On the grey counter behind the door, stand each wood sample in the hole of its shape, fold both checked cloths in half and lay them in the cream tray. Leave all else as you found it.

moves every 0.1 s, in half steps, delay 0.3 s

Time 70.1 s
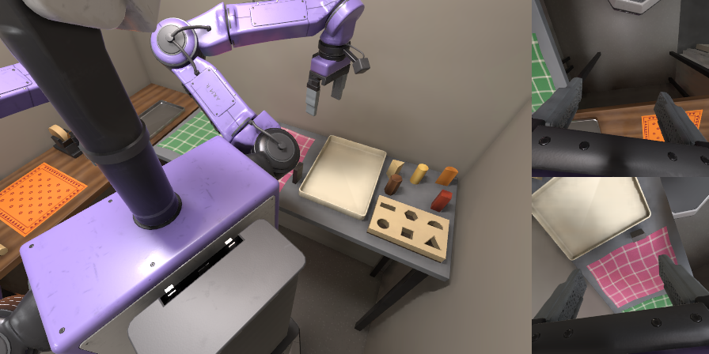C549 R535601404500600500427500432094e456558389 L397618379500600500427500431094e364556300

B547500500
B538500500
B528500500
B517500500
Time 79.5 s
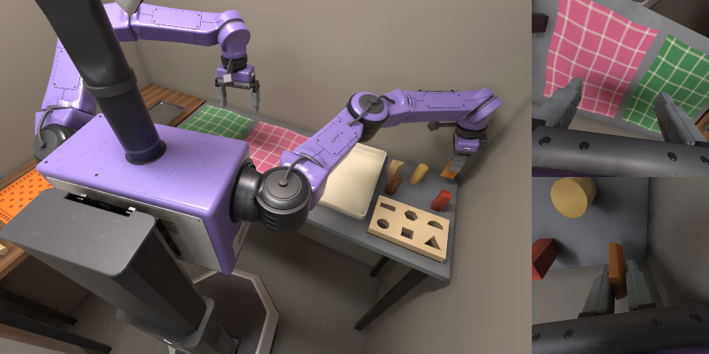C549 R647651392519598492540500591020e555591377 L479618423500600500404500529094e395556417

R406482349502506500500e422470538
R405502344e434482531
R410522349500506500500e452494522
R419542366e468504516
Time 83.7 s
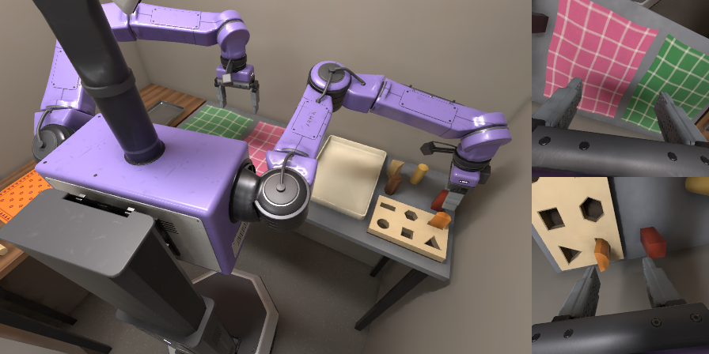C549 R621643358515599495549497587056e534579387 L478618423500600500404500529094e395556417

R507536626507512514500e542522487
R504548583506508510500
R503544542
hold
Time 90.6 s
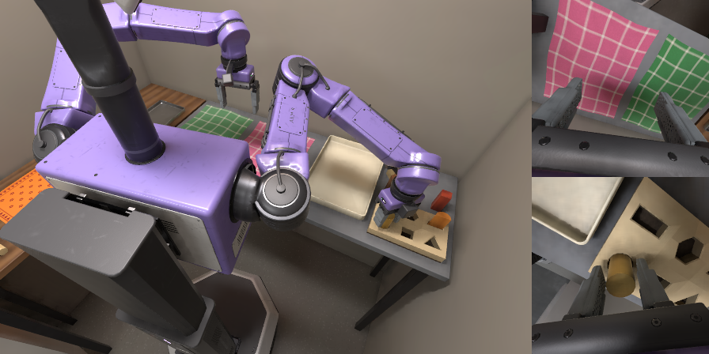C549 R583662349500600502597499526042e516578391 L478618423500600500404500529094e395556417

R513412523500506500500e473460490
R524400548500514500513e470456487
R544418587500526500500e480466489
R561450622498536500500e495484495
R572486641498542502500e514504501
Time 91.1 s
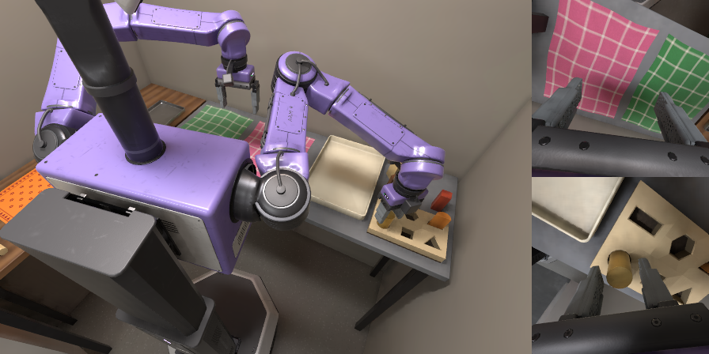C549 R583656350501600502597499525047e515575391 L479618423500600500404500529094e395556417

R573510645498544502500e530514502
R561520626500538502500e534518503
R546522598500530500500
R528516561
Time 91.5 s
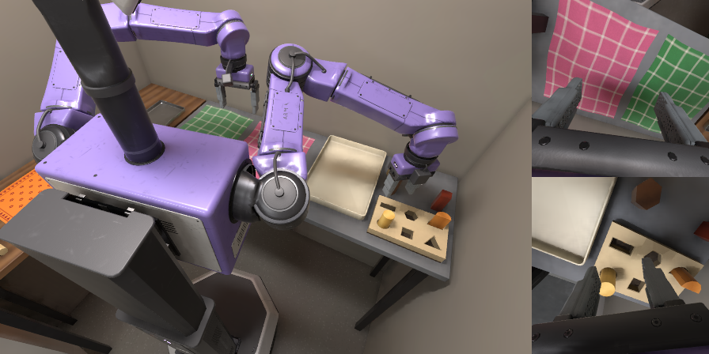C549 R591646365501600501600499510055e513572390 L478618423500600500404500529094e395556417

hold
R505504513502504498500
hold
hold
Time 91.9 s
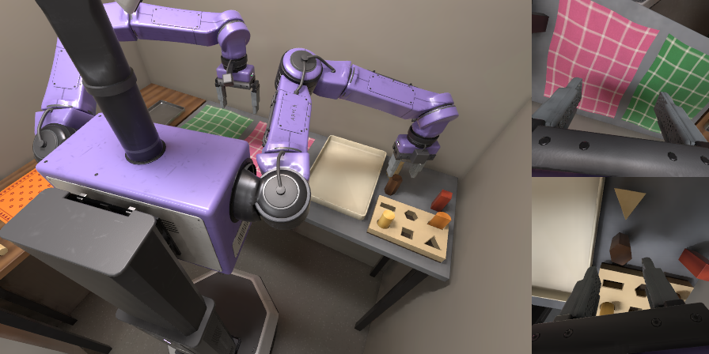C549 R599648382500600500600500492055e518574390 L479618423500600500404500529094e395556417

hold
R500518500500500500500
R500538498
R498560498
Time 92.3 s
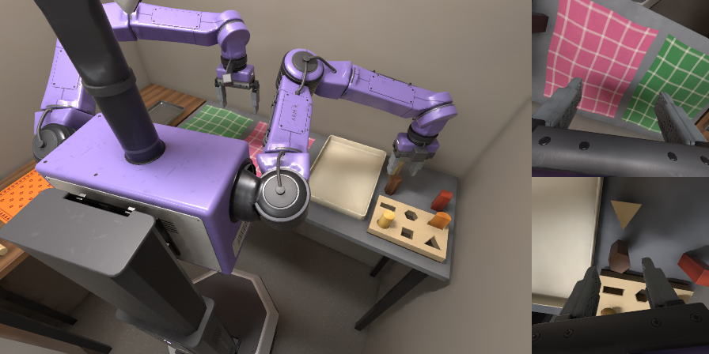C549 R600649384501600500600500490055e518574390 L478618423500600500404500529094e395556417

R500570498e510538508
R498566498e508536508
R498554498e507534508
R498534500500502500500
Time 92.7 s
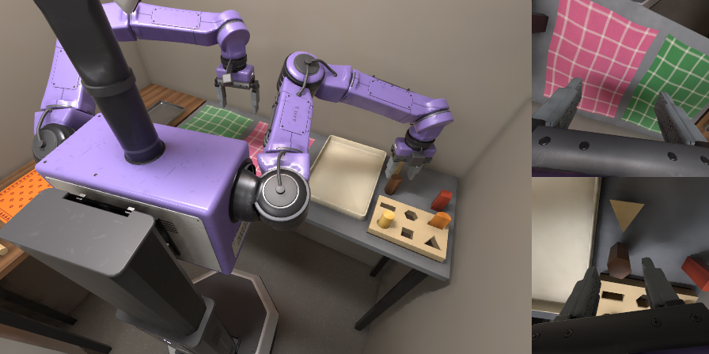C549 R600656384500600500600500490055e519577391 L478618423500600500404500529094e395556417

hold
R500508500
R500502500500500500460
R500500500500500500460
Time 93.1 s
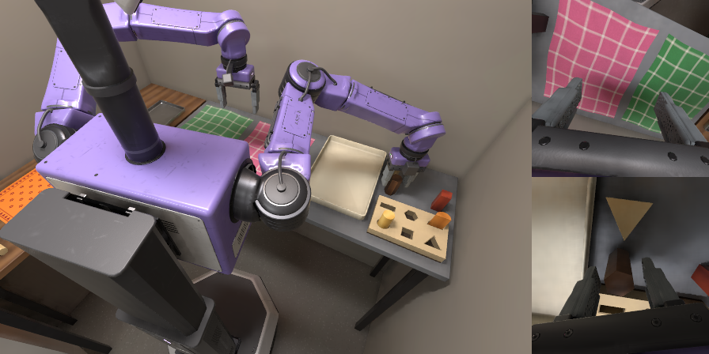C549 R600663383500600500599500490055e520581392 L478618423500600500404500529094e395556417

R500500500500500500460
R500500500500500500469
hold
hold
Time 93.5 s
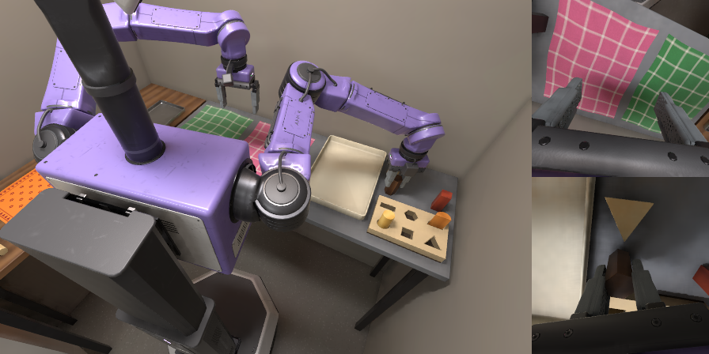C549 R600663383500600500599500489031e520582392 L478618423500600500404500529094e395556417

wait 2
R500474498
R503448488500498500500
R508428453500492500500e505462489
R516428409500486500500e519464486
R524448372500482500500e538474484
R527474357500480500500e555486481
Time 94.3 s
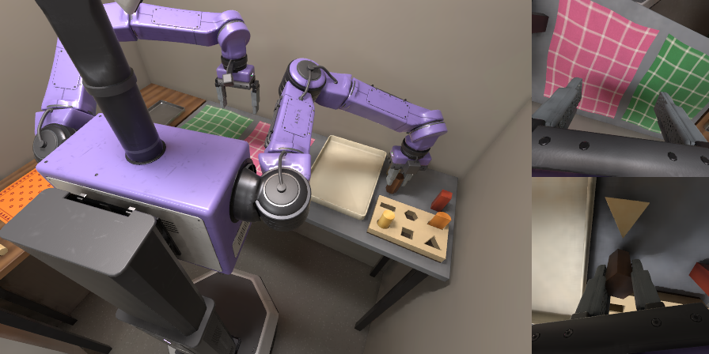C549 R600659383500600500599500490030e520580391 L479618423500600500404500529094e395556417

R523502378500482500500e555498483
R515522411500486500500e545512489
R509522449
hold
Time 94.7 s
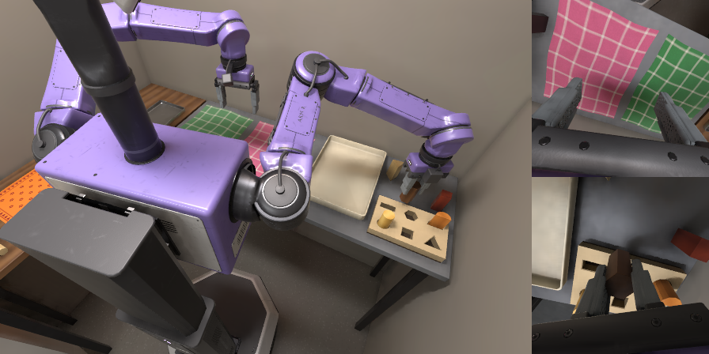C549 R603652365500600501600500499030e524575389 L478618423500600500404500529094e395556417

hold
hold
hold
hold
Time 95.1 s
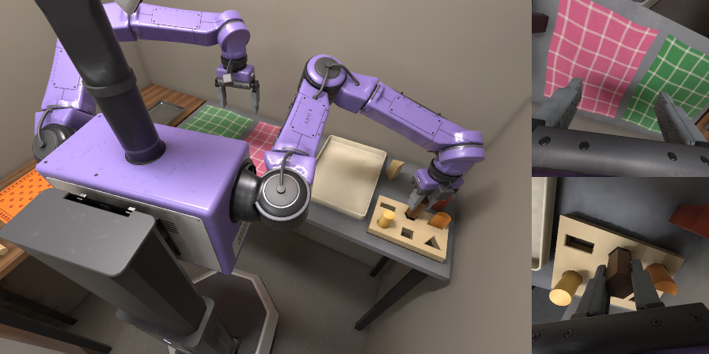C549 R605655356500600501600500504030e530577388 L478618423500600500404500529094e395556417

R500502500
R498506500500502498500
R498510500
R498512500
R500514500
R500514500
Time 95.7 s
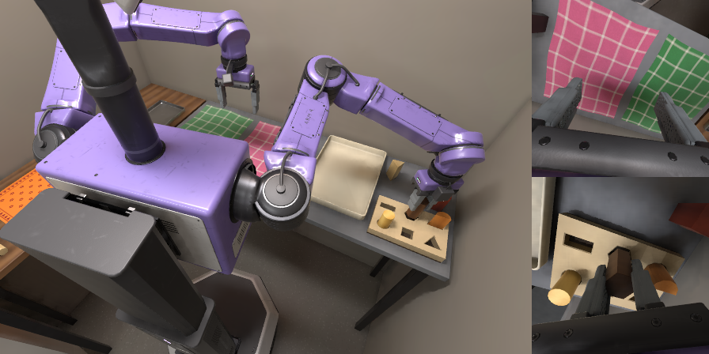C549 R605655356500600501600500504030e531577388 L478618423500600500404500529094e395556417

R500516500
R500516500
R500516500
R500516500
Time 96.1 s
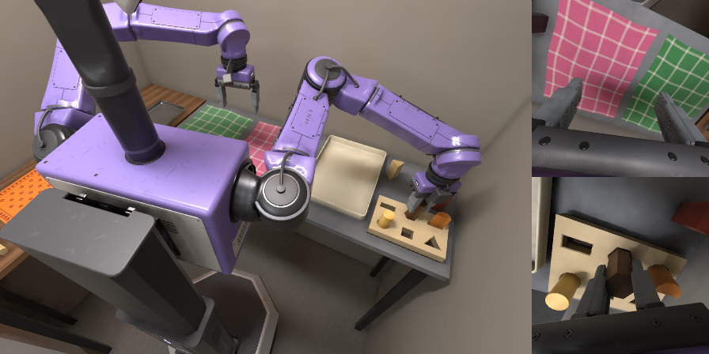C549 R605657356501600501600499503030e531578388 L478618423500600500404500529094e395556417

R500516500
R498516500502500500512
R498512500
hold
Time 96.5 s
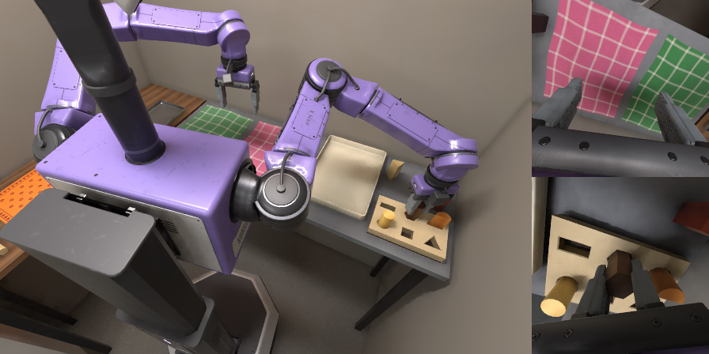C549 R605660356501600501600499503030e531579388 L478618423500600500404500529094e395556417

R500504500
hold
hold
hold
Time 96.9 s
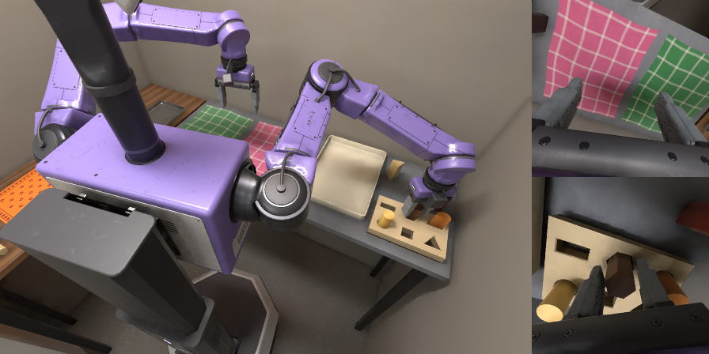C549 R605662356501600501600499503042e532579388 L478618423500600500404500529094e395556417

R500472500e491494502
R500442502500498500503e486480499
R499402514500488500500e474460496
R499380533498474500509e467446493
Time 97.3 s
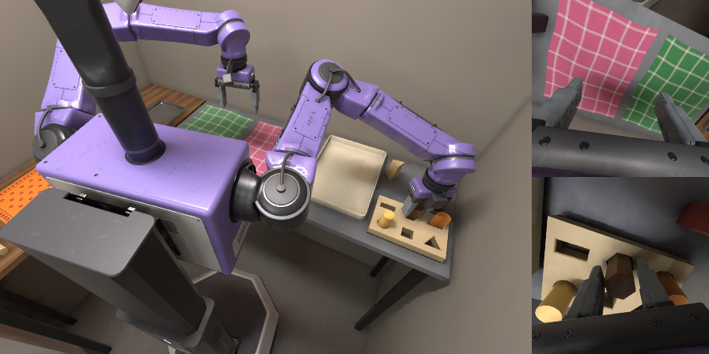C549 R605662356501600502600499503042e532579388 L478618423500600500404500529094e395556417

R500392574498442500500e460456497
R502422613498412500504e458474503
R503460646498388500500e463496508
R504486661498376500500e475512511
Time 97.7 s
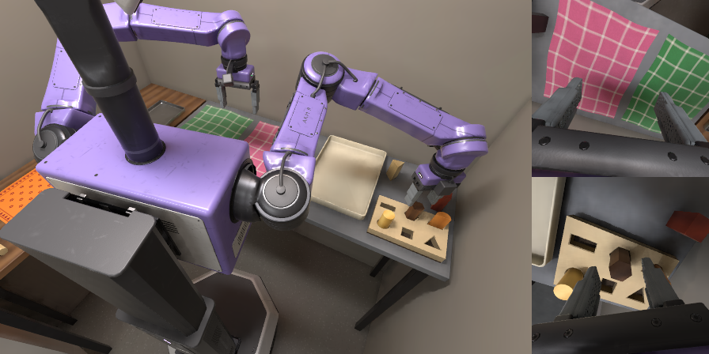C549 R605648359501600501599499510054e529575387 L478618423500600500404500529094e395556417

R503506662498376500500e485522511
R501522654498382500500e495530511
R499538616500410500500e502534511
R500550576500440500500e506534510
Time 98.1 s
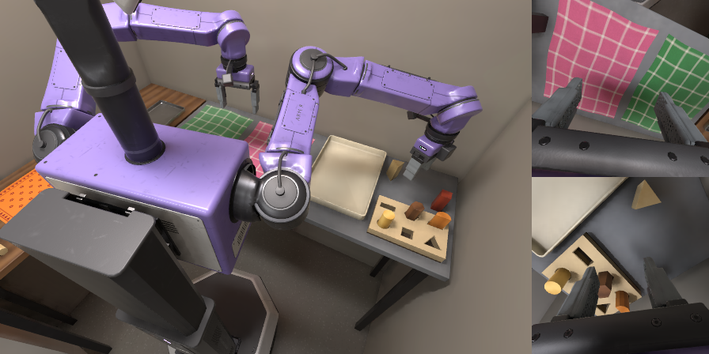C549 R606641380501600500579499562058e523572388 L478618423500600500404500529094e395556417

R500544539e505526507
Re503516505
hold
hold
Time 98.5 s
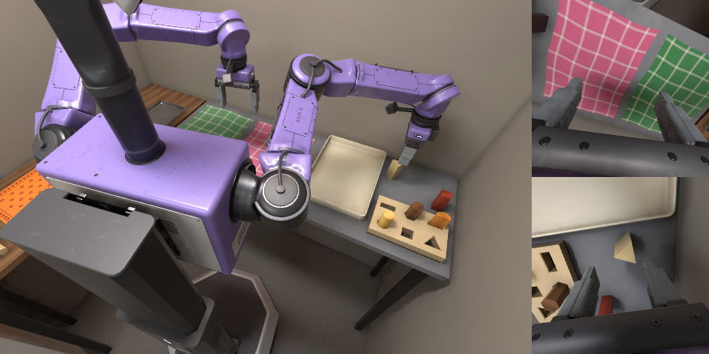C549 R606646397501600500542500591058e523577390 L478618423500600500404500529094e395556417

hold
hold
R500520498
R500538498
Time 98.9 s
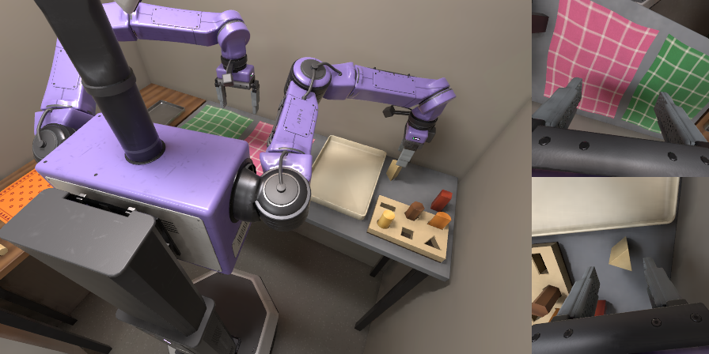C549 R606649398501600500539500592058e523579391 L478618423500600500404500529094e395556417

R498560498500500502500
R498570500e507536506
R498566500e509538506
R500554500
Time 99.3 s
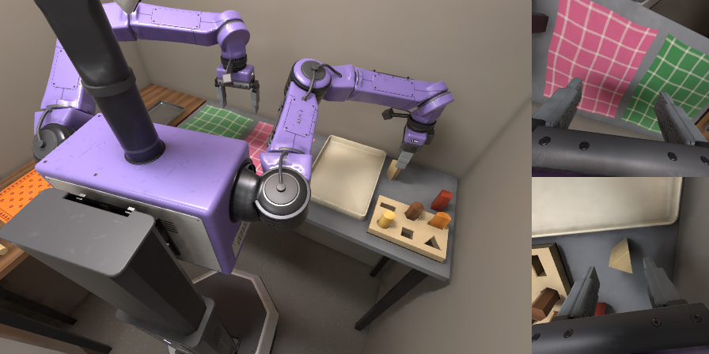C549 R606652398501600500539500592058e523580391 L478618423500600500404500529094e395556417

R500534500502498500500
hold
hold
R500502498500500500460
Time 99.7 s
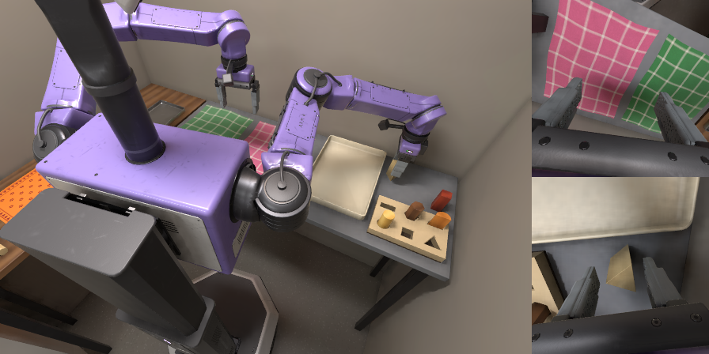C549 R606662398500600500539500592058e524585392 L478618423500600500404500529094e395556417

R500500498500500500460
R500500498500500500460
R500500500500500500466
hold
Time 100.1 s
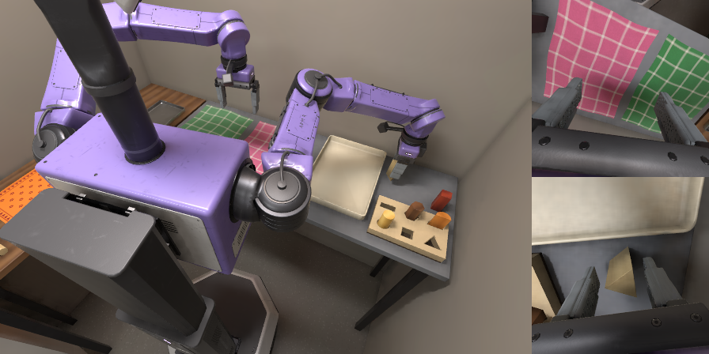C549 R606663398500600500538500592043e525586392 L478618423500600500404500529094e395556417

hold
R500474500
R500442500
R500396500e488448491
R499364496500502500500e486436487
R500354471500514500500
